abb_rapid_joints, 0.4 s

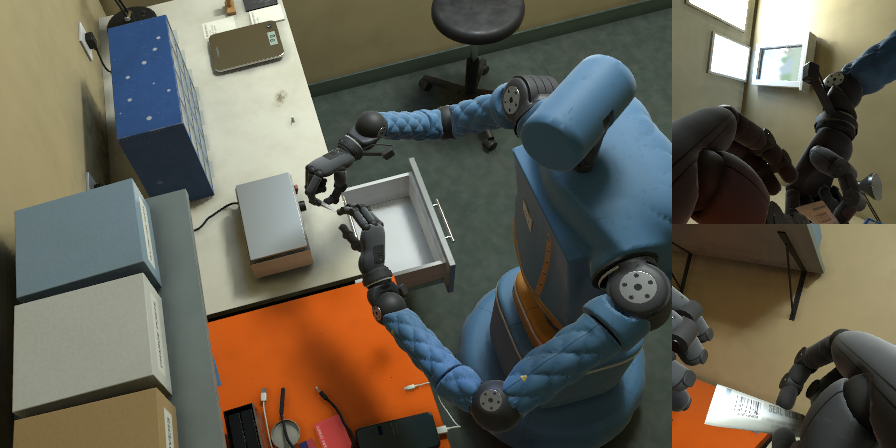R joints 32 36 -6 120 53 -51 21, 600 -209 643, 44 56 -70, 80 10 59, 6, tips 16 30 108, 25 58 109, 6 45 63, -13 42 57. L joints 83 22 -91 90 46 31 -14, 549 -138 663, 49 -86 -15, 49 42 -76, 26, tips 17 -26 124, 25 -68 125, 6 -68 124, -14 -68 121. Torso joints 241. Camera 645 697 1946, -4 -54 -84, -97 23 -10
T_ROB_R: MoveAbsJ [31.6,35.8,-5.7,120.4,52.7,-51.5,21.5], vmax, fine, tool0;
T_ROB_R: g_MoveTo 5.5;
T_ROB_R: Set_thumb [16.4,29.5,107.9];
T_ROB_R: Set_index [25.0,58.3,108.6];
T_ROB_R: Set_middle [5.6,44.9,63.1];
T_ROB_R: Set_ring [-13.5,42.2,57.0];
T_ROB_L: MoveAbsJ [82.8,21.8,-91.5,90.1,46.3,31.3,-13.7], vmax, fine, tool0;
T_ROB_L: g_MoveTo 26.1;
T_ROB_L: Set_thumb [17.1,-25.7,123.8];
T_ROB_L: Set_index [25.4,-68.2,124.8];
T_ROB_L: Set_middle [5.6,-68.5,124.3];
T_ROB_L: Set_ring [-14.5,-68.2,121.1];
Set_torso [241.3];

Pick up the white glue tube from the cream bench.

T_ROB_R: MoveAbsJ [31.5,35.7,-5.7,120.7,52.5,-51.7,21.8], vmax, fine, tool0;
T_ROB_R: g_MoveTo 0.0;
T_ROB_R: Set_thumb [18.3,36.2,105.5];
T_ROB_R: Set_index [25.0,52.8,106.2];
T_ROB_R: Set_middle [5.6,44.9,63.0];
T_ROB_R: Set_ring [-13.3,41.4,57.5];
T_ROB_L: MoveAbsJ [83.0,22.0,-91.4,90.4,46.4,31.0,-13.6], vmax, fine, tool0;
T_ROB_L: g_MoveTo 26.0;
T_ROB_L: Set_thumb [17.1,-25.5,123.8];
T_ROB_L: Set_index [25.4,-68.3,124.4];
T_ROB_L: Set_middle [5.6,-68.6,124.4];
T_ROB_L: Set_ring [-14.9,-68.1,121.2];
